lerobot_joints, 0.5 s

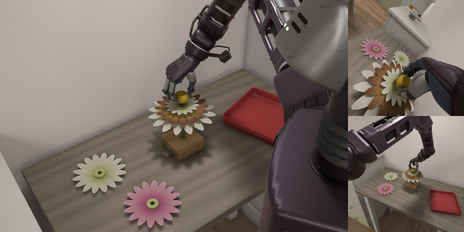R joints -45 132 -28 82 40 50 51, 411 -455 182, 0 0 -100, 70 72 0, 28, tips 12 18 104, 20 58 105, 5 59 105, -8 35 48, -18 35 43. Torso joints 723. Base. Camera 101 328 819, 30 -71 -64, -93 -36 -4
{"j1.pos": -45.4, "j2.pos": 131.8, "j3.pos": -28.2, "j4.pos": 81.8, "j5.pos": 39.5, "j6.pos": 50.0, "j7.pos": 51.4, "grip.pos": 35, "thumb_x.pos": 12.0, "thumb_y.pos": 17.8, "thumb_z.pos": 104.3, "index_x.pos": 20.4, "index_y.pos": 57.7, "index_z.pos": 105.1, "middle_x.pos": 4.7, "middle_y.pos": 58.7, "middle_z.pos": 105.2, "ring_x.pos": -8.1, "ring_y.pos": 35.1, "ring_z.pos": 47.7, "little_x.pos": -18.2, "little_y.pos": 34.8, "little_z.pos": 42.9, "t1.pos": 723.4, "forward.pos": 0.0, "left.pos": 0.0, "turn_left.pos": 0.0}

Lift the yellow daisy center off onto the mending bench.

{"j1.pos": -34.3, "j2.pos": 133.9, "j3.pos": -34.8, "j4.pos": 95.9, "j5.pos": 39.8, "j6.pos": 44.2, "j7.pos": 47.1, "grip.pos": 17, "thumb_x.pos": 13.2, "thumb_y.pos": 31.0, "thumb_z.pos": 101.5, "index_x.pos": 19.5, "index_y.pos": 52.1, "index_z.pos": 103.3, "middle_x.pos": 4.6, "middle_y.pos": 52.2, "middle_z.pos": 103.1, "ring_x.pos": -8.1, "ring_y.pos": 35.6, "ring_z.pos": 47.2, "little_x.pos": -17.7, "little_y.pos": 34.1, "little_z.pos": 43.5, "t1.pos": 722.5, "forward.pos": 0.0, "left.pos": -0.2, "turn_left.pos": 0.0}
